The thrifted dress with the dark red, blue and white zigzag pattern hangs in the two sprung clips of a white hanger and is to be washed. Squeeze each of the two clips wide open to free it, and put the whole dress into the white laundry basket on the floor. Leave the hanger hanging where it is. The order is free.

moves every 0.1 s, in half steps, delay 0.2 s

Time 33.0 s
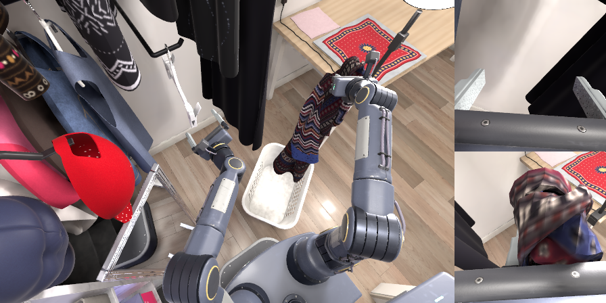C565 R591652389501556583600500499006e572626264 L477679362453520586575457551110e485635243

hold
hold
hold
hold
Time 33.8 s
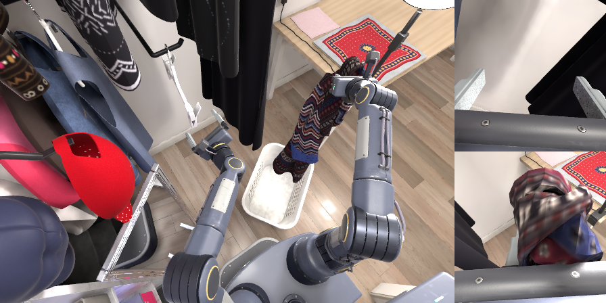C565 R591652389501556583600500499006e572626264 L477679362453520586575457551110e485635243

hold
hold
R497540495495486495500
R495584495490472490500
R497608495488466488500
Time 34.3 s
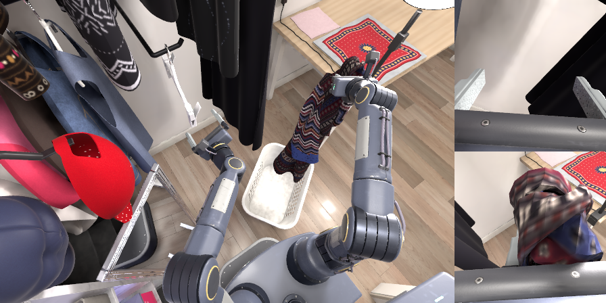C565 R591652389501556583600500499006e574626264 L477679362453520586575457551110e485635243

R497606495488466488500
R495606493488464488500
R495604493488466488500
R496604491488466488500
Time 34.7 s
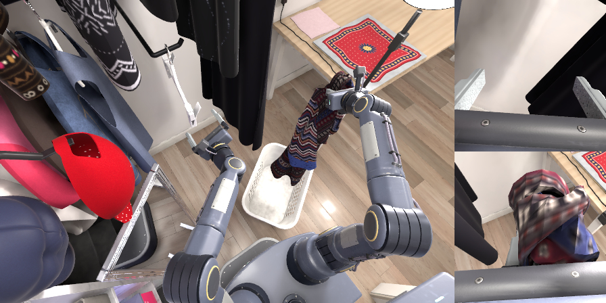C565 R590675389487564576597492523006e591625268 L477679362453520586575457551110e485635243

R497604491486466485500
R499604492486466485500
R499604492486466487500
R499600492488466488500
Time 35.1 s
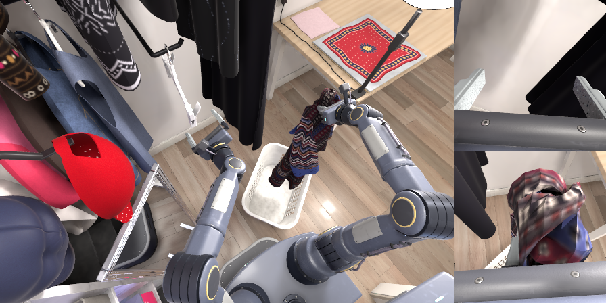C565 R589697388476572565587486548006e611628278 L477679362453520586575457551110e485635243

R496602491488466488500
R496606491488464486500
R497604491488466486500
R500608490486466485500
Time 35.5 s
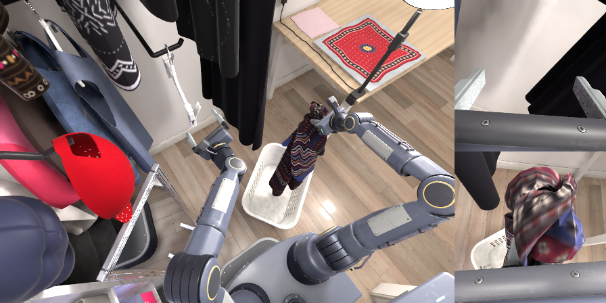C565 R589719387468580551572485568006e632641291 L477679362453520586575458551110e485635243

R502606490488468488500
R502606490490472490500e529568562
R501606492492480490500e522566559
R499604494497494493500e509554552
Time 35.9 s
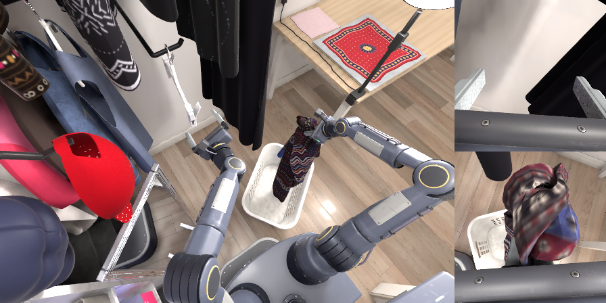C565 R589742386465587536552486584006e640655304 L477679362453520586575458551110e485635243

R499602494500506498500
R499596494506520503500 L499498496
R499596496507528505500
R497594495509532508500
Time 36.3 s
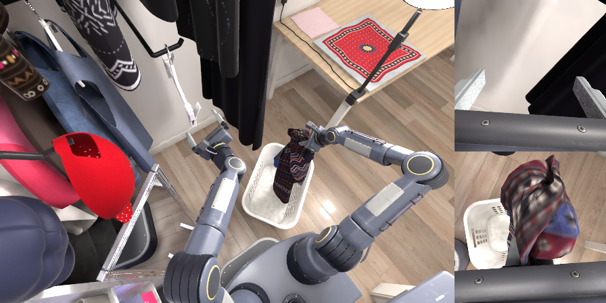C565 R589764385467588533549487586006e640664314 L477679362453520586575458551110e485635243

R499592496509534508500
R499588496511536508500e409524573
R502588498511536508500
R509596497511538506500
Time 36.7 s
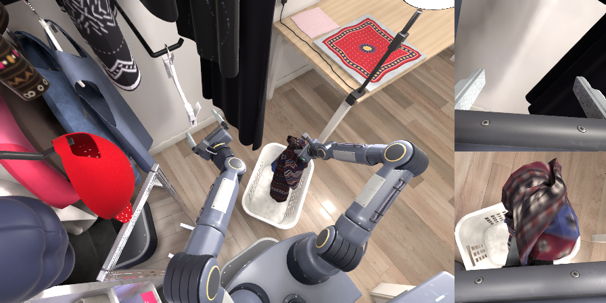C565 R588784385470584545568486572006e626667327 L477679362453520586575458551110e485635243

R506598499511538506500
R503598496511538506500
R501598496511538508500
R501598494511538508500
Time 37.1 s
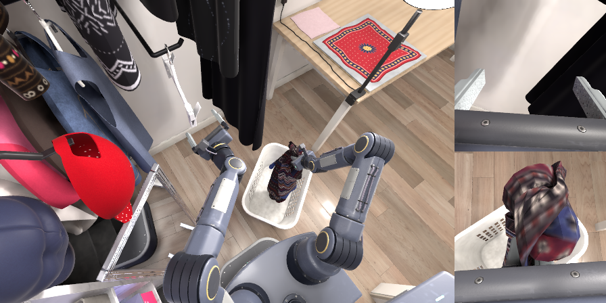C565 R589804385479579557585486551006e617685339 L477679362453520586575458551110e485635243

R503600494511538508500e480622523
R503596494511538508500e479618513 Le500504500
R501592494511536508500e487620502
R501562494507526505500e501584494
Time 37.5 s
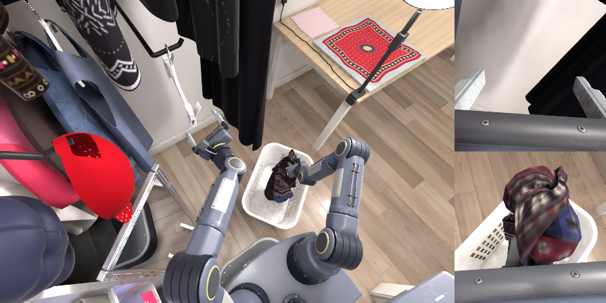C565 R589825384491574567596488526006e613709344 L477679362453520586575457551110e485636243

R501526496e505536495
Re502508498
hold
hold
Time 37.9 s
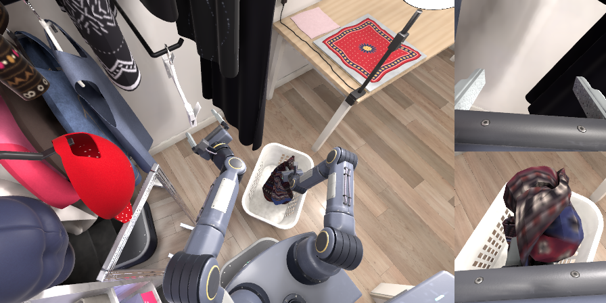C565 R590836384499571571599491511006e613720344 L477679362453520586575458551110e485635243

hold
hold
R500498498
R500504498e498506500 L499506496e504508503
